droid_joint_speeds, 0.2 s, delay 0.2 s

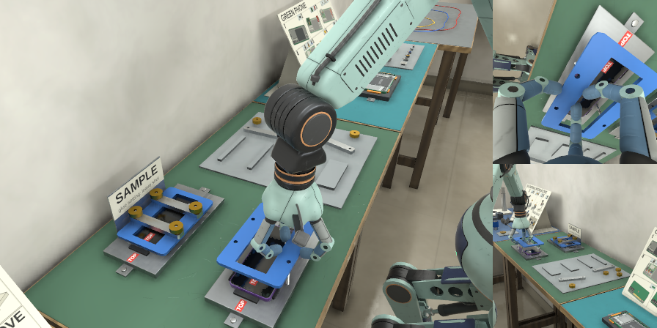R joints -48 22 104 -13 46 57, 312 356 56, 3 1 -100, 100 0 3, 30, tips 0 -29 132, 16 12 131, -17 12 131. Torso joints 146. Base. Camera 137 805 554, 40 -73 -56, -88 -47 -2

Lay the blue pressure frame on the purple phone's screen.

[0.02, 0.09, 0.00, -0.02, -0.10, 0.01, 0.89, 0.000, 0.000, 0.000, 0.000, 0.000, 0.000, 0.000, 0.000, 0.000, 0.000, 0.000, 0.000, 0.00]
